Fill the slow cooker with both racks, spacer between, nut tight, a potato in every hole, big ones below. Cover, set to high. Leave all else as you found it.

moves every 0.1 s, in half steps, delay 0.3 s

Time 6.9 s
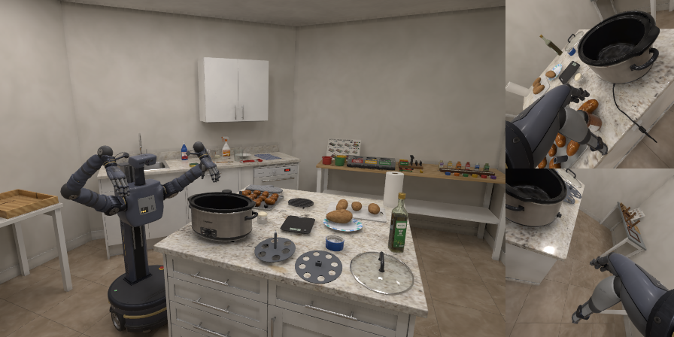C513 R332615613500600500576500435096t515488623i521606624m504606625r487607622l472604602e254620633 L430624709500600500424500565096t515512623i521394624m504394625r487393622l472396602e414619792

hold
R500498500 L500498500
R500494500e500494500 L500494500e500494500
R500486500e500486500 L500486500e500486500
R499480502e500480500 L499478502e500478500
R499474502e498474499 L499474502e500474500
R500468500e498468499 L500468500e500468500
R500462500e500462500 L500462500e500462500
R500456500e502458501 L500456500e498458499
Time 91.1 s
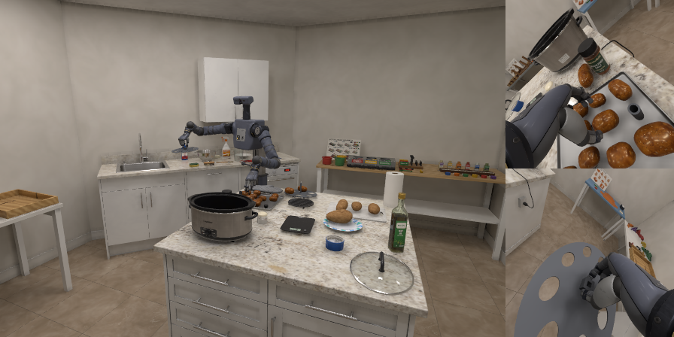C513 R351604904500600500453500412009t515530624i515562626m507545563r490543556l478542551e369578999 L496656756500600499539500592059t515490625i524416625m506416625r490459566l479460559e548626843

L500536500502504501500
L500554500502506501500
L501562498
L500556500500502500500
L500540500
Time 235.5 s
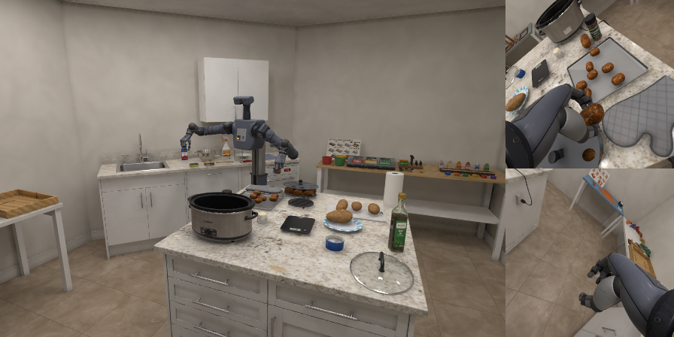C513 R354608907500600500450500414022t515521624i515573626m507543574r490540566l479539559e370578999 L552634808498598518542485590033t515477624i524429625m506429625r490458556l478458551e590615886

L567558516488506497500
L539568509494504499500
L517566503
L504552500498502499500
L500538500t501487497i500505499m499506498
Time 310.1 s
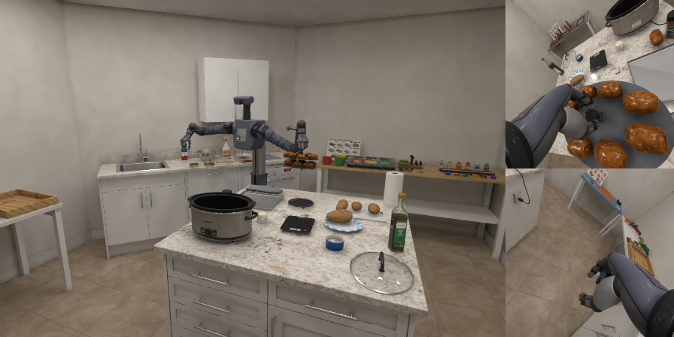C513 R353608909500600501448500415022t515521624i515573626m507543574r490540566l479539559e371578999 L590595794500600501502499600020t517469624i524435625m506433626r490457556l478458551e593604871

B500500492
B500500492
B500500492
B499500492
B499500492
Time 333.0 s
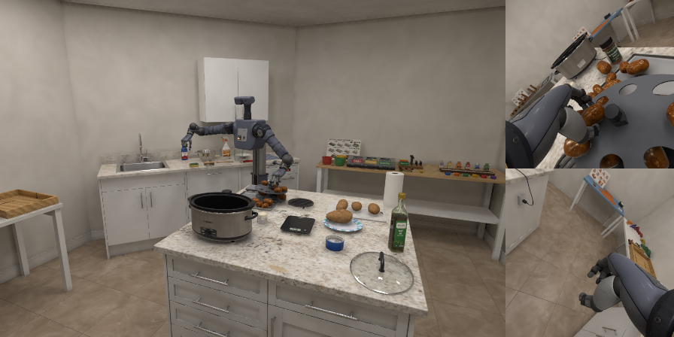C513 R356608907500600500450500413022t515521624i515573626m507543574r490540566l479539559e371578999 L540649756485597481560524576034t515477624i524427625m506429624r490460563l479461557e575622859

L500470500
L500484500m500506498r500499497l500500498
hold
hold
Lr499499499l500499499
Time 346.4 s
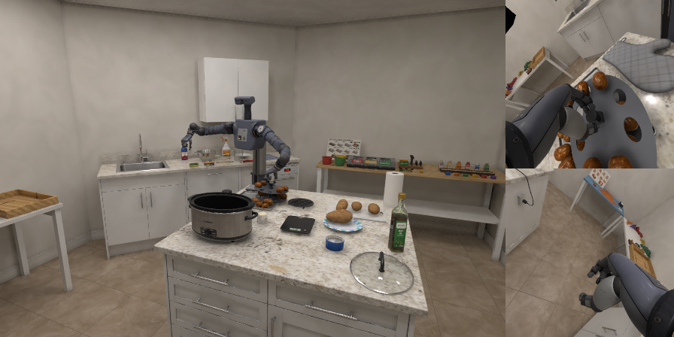C513 R356608907500600501450500413022t515521624i515573626m507543574r490540566l479539559e371578999 L535648767500600500588500452022t516472624i523434625m507434625r490460562l479461556e564597829

L500498500500414500500t502486496m499506498r500499497l500499498
L498498499498404499500t503485496i499505499l500499498
L497498501498400499500t503484495m500507497e530542568
L499498502499398502500r500499499l500499499e496574562
L500498500499396502500t502484496i499506498e479574548
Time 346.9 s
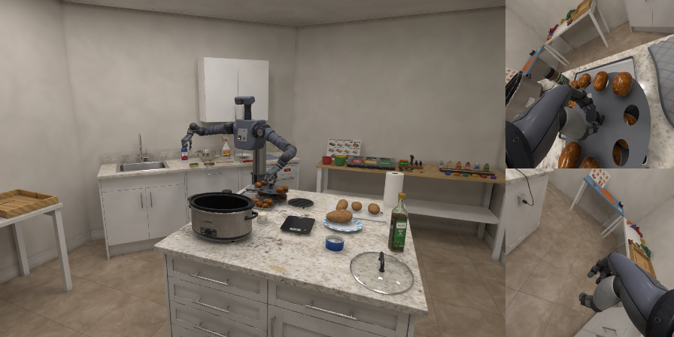C513 R356608907500600500450500413022t515521624i515573626m507543574r490540566l479539559e371578999 L535648767501600501598499522022t514472624i524435625m506435625r490459558l479460553e581601844

L498498499500396500500
L498498499501396498500t502486496i499507498m500508497r499499499
L500498500501394498500e452540491
L500498500498392499500
L498498499498392499500e436524458
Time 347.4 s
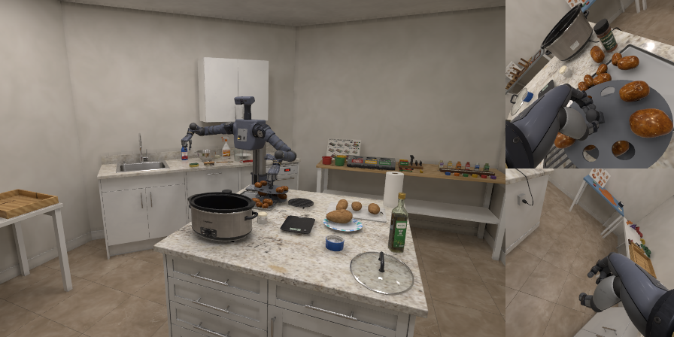C513 R356608907500600500450500413022t515521624i515573626m507543574r490540566l479539559e371578999 L535648767500600501538499592022t515471624i524434625m506434625r490458557l478458551e581615858

L500498500501396498500t501490498i499505499m500505499
L503498499501406498500t500498500i500501500m500501500
L500498500501434498500t500501500i500499500m500499500
L500498500501498498500t500501500i500497500m500497500
L502500501501558498500t501502500i500496500m500496500e557484526
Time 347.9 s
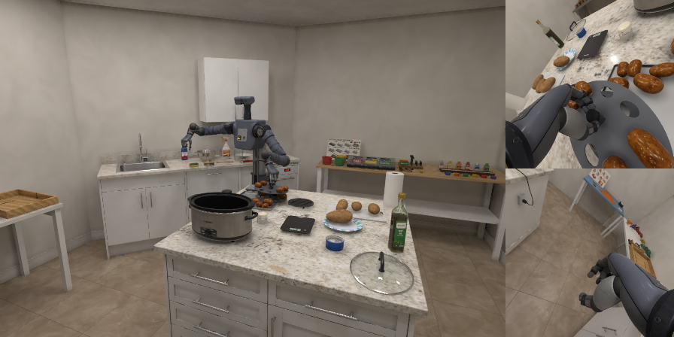C513 R356608907500600500450500413022t515521624i515573626m507543574r490540566l479539559e371578999 L535648767499600500443500582022t516472624i524434625m506435625r490457556l478458551e566624851

L503500502500592500500t501502500
L502500504502606501500m500498500
L499500502502610501500
L498500499499608502500t499501500r500502503l500500502
L498500499499604502500r500502506l500501503
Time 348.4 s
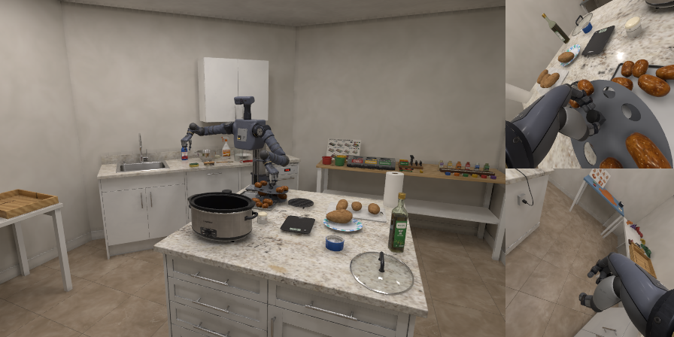C513 R356608907500600500450500413022t515521624i515573626m507543574r490540566l479539559e371578999 L535648767501600500453500588029t516475625i524430625m507430626r490457556l478458551e569622852

L500498500499600502500t499501500r500502506
L501498498499600502500r500500503l501502505
L501500498501600503500r500500502l501501503e500466463
L498500499501602503500r500500502l500500503
L498500499501606503500l500500502
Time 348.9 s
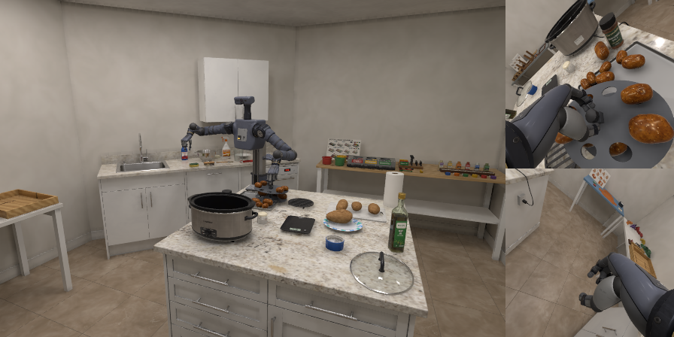C513 R356608907500600500450500413022t515521624i515573626m507543574r490540566l479539559e371578999 L535648768501600501547499588031t515476625i524430625m507430625r490460561l478459554e584611857

L498498499499600502500r500500502
L498498499499590502500r500500502
L500498500501584503500t500493500i500506500m500506500r500500502l501501502
L503496499502580501500i500507500m500507500
L500498500500570500500t500493498i499503499m500503499l501500500
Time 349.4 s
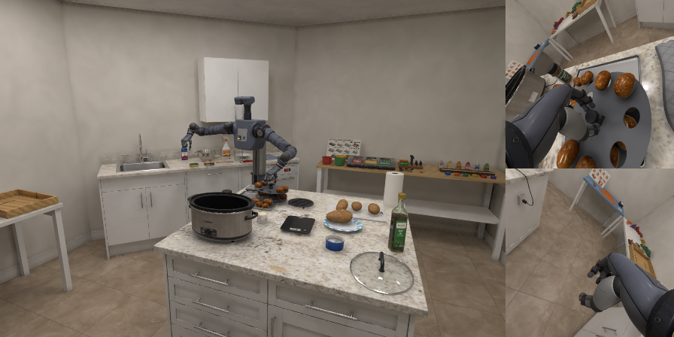C513 R356608907500600500450500413022t515521624i515573626m507543574r490540566l479539559e371578999 L535648767501600500599499512031t515476625i524430625m507430625r490460564l478460558e579601842

L498498499500540500500t500490497i499502499m500503498r500500497l500500498
Lt500485495i499504498m499505497l501500497
L497498501498502499500l501500497
Lt499486496i499506499m500507498r500500497
L497496501l501500497
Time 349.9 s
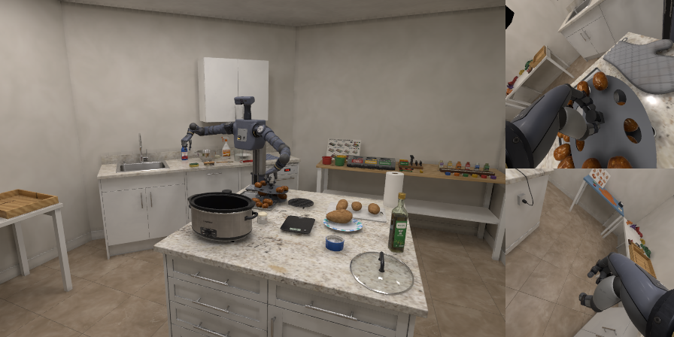C513 R356608907500600501450500413022t515521624i515573626m507543574r490540566l479539559e371578999 L535648767500600501587500451023t516472624i523434625m507434625r490460565l479461559e563597828

L497496501500490500500m500506498r500500497
L497498501500460500500t498490497i500503499m500504498r500500497l500500498
L499498502500434500500t499488497i500504499m500505498l500500498
L501498503499424502500t499490498i500502499m500504499r500499497l500499498
L501498503499424502500
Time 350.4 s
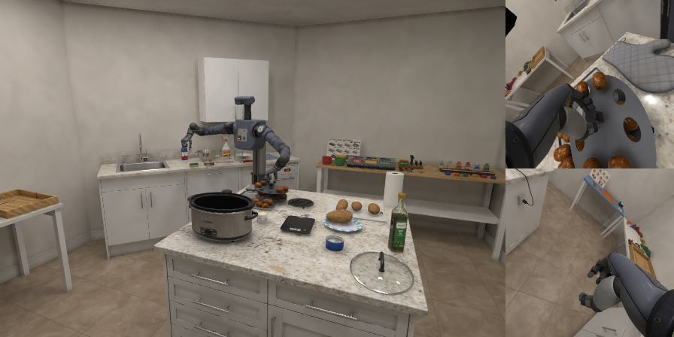C513 R356608907500600500450500413022t515521624i515573626m507543574r490540566l479539559e371578999 L535648767500600500588500452021t516471624i523436625m506434625r490460561l479461555e564597829

L499498502500420500500t502488497i499503499m499506498l500499499e552522565
L499498502500408500500t503487496i499505499m499508497r500499499l500499499
L499498502500400500500t503486496e533538570
L499498502500400500500r500499499l500499499e501566563
L499498502500402500500r500499499l500499499e481574549
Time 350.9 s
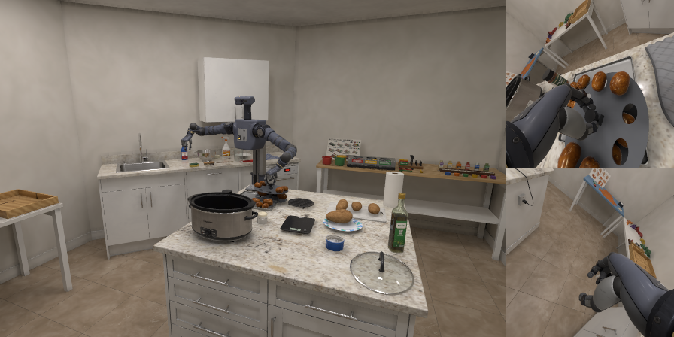C513 R356608907500600500450500413022t515521624i515573626m507543574r490540566l479539559e371578999 L535648768500600500598500518022t513471624i523435625m506433625r490459557l479460552e581600844

L500498500500400500500
L500498500501396498500
L497498501501394498500e455542495
L497498501500392500500
L498498499500392500500e435528460
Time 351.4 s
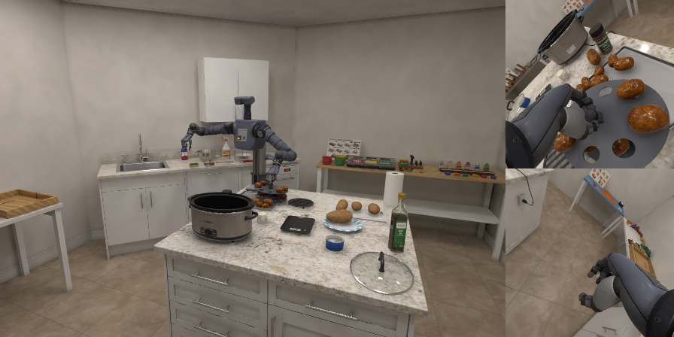C513 R356608907500600501450500413022t515521624i515573626m507543574r490540566l479539559e371578999 L534648768500600500544500590021t515470624i523435625m506433625r490458556l478458551e582615859

L498498499503394499500t500490497m500507497r499499500
L500498500503402499500t500496499i500502499m500503499r500499500e424512447
L499498502501418498500t500501500i500499500m500499500r500501500
L499498502501478498500t500502500i500498500m500498500r500501500
L499498502501544498500t500503500i500497500m500497500
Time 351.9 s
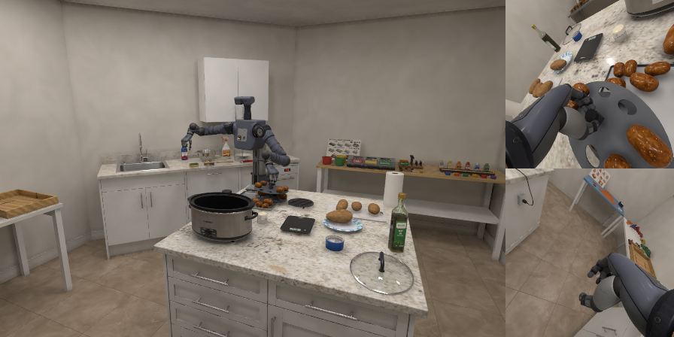C513 R356608907500600501450500413022t515521624i515573626m507543574r490540566l479539559e371578999 L534648767499600500448500585021t515470624i523435625m506433625r490458556l478458551e566624852

L502498504500586500500t500503500i500497500m500497500
L502498504502602501500i500498500m500498500
L502498501500608500500t500502500m500501500e583462541
L501500498499610502500
L501498498499606502500t500502500m500501500r500501502l500501501
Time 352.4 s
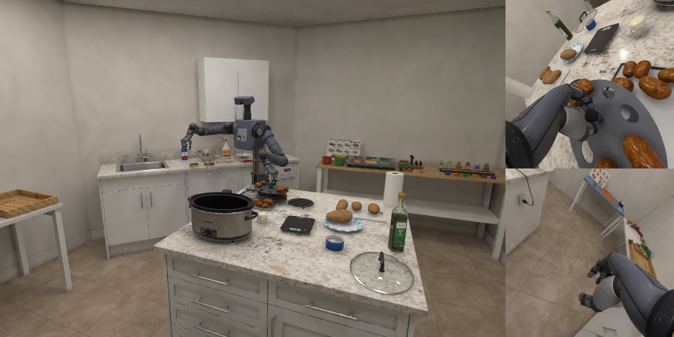C513 R356608907500600500450500413022t515521624i515573626m507543574r490540566l479539559e371578999 L534648767500600500448500585028t515473624i524432625m506429625r490458556l478458551e567623852

L501498498499600502500i500499500r500501506l501502505
L500498500499600502500r500501505l500502504
L503498499499600502500l501501506e504466470
L501498498499600502500r500500502l500501504
L498500499501604503500r500500502l501501504
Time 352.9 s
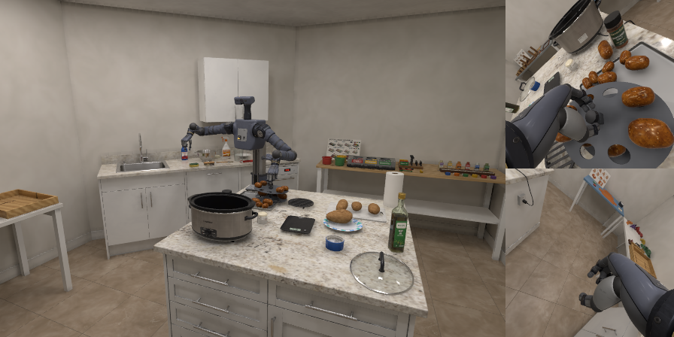C513 R356608907500600500450500413022t515521624i515573626m507543574r490540566l479539559e371578999 L534648767501600501542499591030t515476624i524431625m506430625r490459558l478459552e584612857

L498500499501602503500r500500502l500500502
L499498497499592502500r500500502
L501496498499586502500i500502500m500503500r500500503l500500501
L500496500500582500500i500511500m500511500
L500498500500576500500m500511500
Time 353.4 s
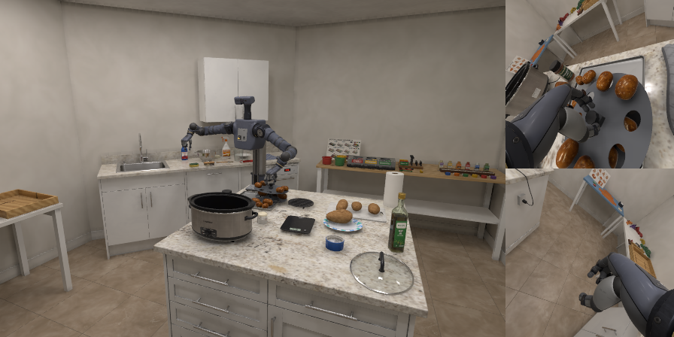C513 R356608907500600500450500413022t515521624i515573626m507543574r490540566l479539559e372578999 L534648768500600500598500518031t515476624i524430625m506430625r490460563l479461559e580602844

L500500500500550500500t500497500i500499500m501500500
L500500500t500492499i499498499m500498498r500500499l500500499
L502500501501504498500t500485497i499500498m500500498r500500497l501500497
Lt501483496i499504499m500504498
Li499504499m500505498r500500497l501499497
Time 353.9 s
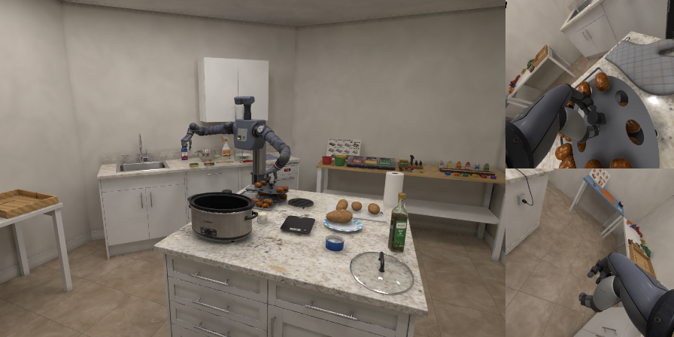C513 R355608907500600500450500413022t515521624i515573626m507543574r490540566l479539559e372578999 L534648767499600500587501451025t516477624i524437626m506438626r490460566l478461560e564597829

L496500502500496500500i499506499m500507498r500500497l501499497
L496500502498470499500t501486496
L497500501498440499500t501485496r500500497l500500498
L501498503500424500500i500505499r500500497l500500498
L501500503499420502500
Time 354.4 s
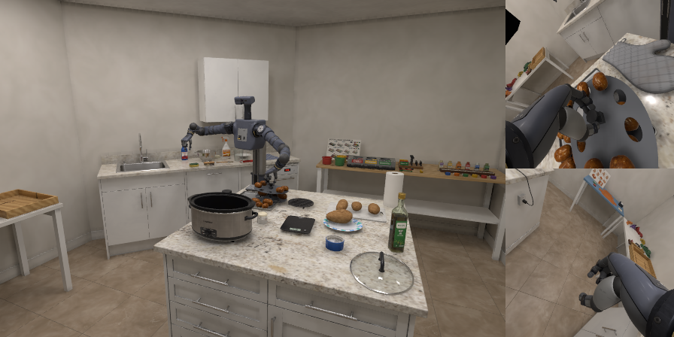C513 R356608907500600500450500413022t515521624i515573626m507543574r490540566l479539559e371578999 L535648767500600500587500451023t515473624i523435625m506435624r490460562l479460556e563596828

L500500500499418502500r500499497l500499498e557522565
L500500500500410500500
L499500502500402500500e539534569
L499498502499400502500e510562566
L499500502499400502500t505485496m500507497r499499499l500499499e484576555
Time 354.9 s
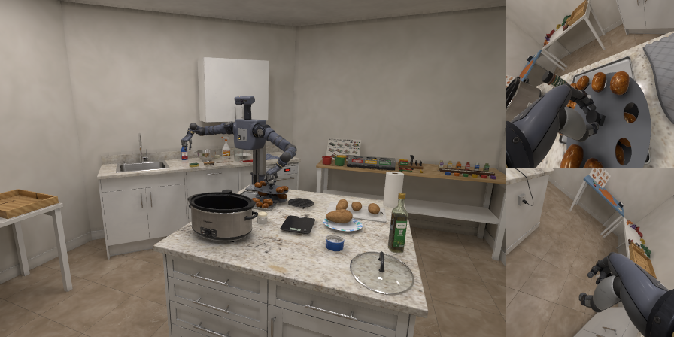C513 R356608907500600500450500413022t515521624i515573626m507543574r490540566l479539559e372578999 L535648767500600500599500515023t514473624i524436625m506435625r491460558l479460553e580600843

L500500500500398500500
L499500502501396498500e473546519
L499500502501394498500i498506498r500498499
L499500502500392500500
L499500502500392500500
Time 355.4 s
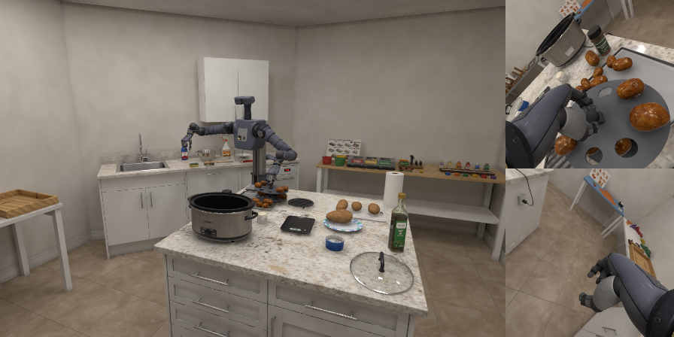C513 R356608907500600500450500413022t515521624i515573626m507543574r490540566l479539559e371578999 L535648767499600500547500588022t515472624i524435625m506435625r490458556l478459551e582613858

L497500501501392498500t502488497i499507498e431520451
L497500501501398498500t501495499i500503499m500503499
L499500502501412498500t499500500i500499500m500499500
L499498502501464498500t500501500i500498500m500498500
L499500502501532498500t500502500i500497500m500497500
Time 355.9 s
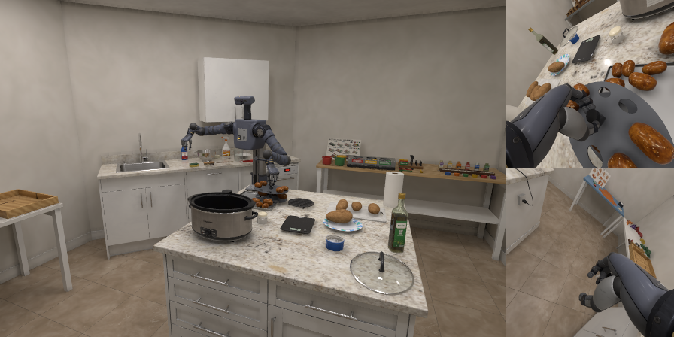C513 R356608907500600500450500413022t515521624i515573626m507543574r490540566l479539559e371578999 L535648767499600500451500587023t516472624i523434625m506435625r490457556l478458551e568623853

L501500503501578498500
L502500501501600498500t500502500i500499500e584472542
L502498501500606500500
L500498500500608500500m500499500r500501502l500501502
L498500499499606502500r500500503l500501504
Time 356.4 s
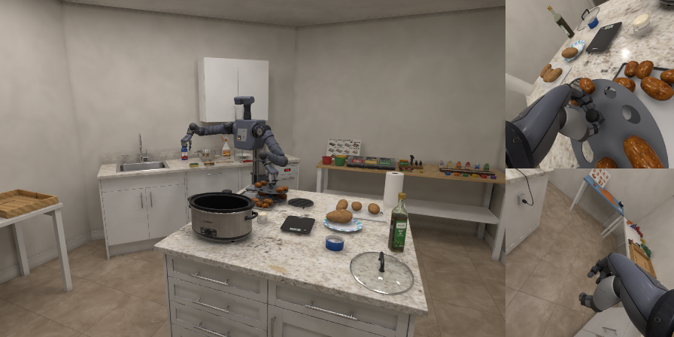C513 R355608907500600500450500413022t515521624i515573626m507543574r490540566l479539559e371578999 L534648768500600500445500583028t516474624i524431625m506431625r490457556l478458551e566624852

L498500499499602502500t500501500r500500503
L501498498499598502500i500499500r500500503l501501503
L502498497499598502500l501501503
L501500498499600502500r500503504
L499500497499602502500r500502503l500501502
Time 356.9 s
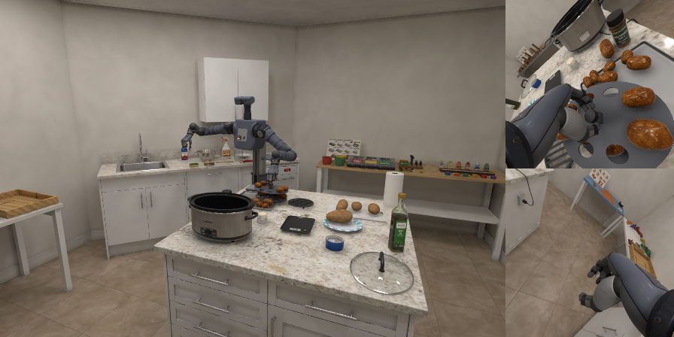C513 R356608907500600500450500413022t515521624i515573626m507543574r490540566l479539559e371578999 L534648768501600501540499592030t516475624i524431625m506430625r490457558l478459554e583612858

L499498497500600500500r500502503l500500502
L499498497500592500500t499501500r500500502
L500498500499586502500r500500503l501500502
L502498501499582502500t499492500i500508500m500508500
L503498499500580500500t500489500i500511500m500511500
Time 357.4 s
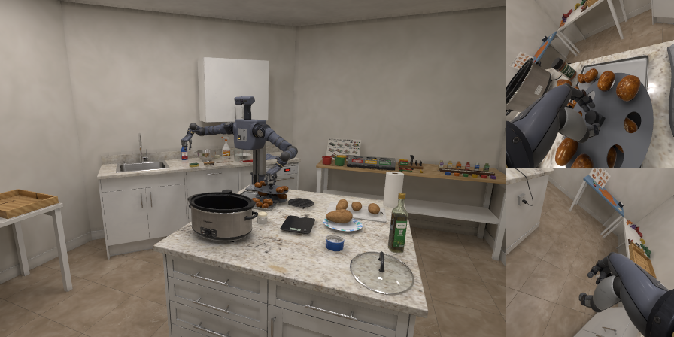C513 R356608907500600500450500413022t515521624i515573626m507543574r490540566l479539559e371578999 L534648768501600500597499522031t516476624i524430625m506430625r490460563l478461558e581602845

L500498500501560498500t500498500i500511500
L496498500501528498500t500497499i499497500m500498499
Lt499490497i499498499m500500498r500500497l500500498
Lt499483495i499500498m500501497l500500497
L500500500t500485496i499503498m500504498
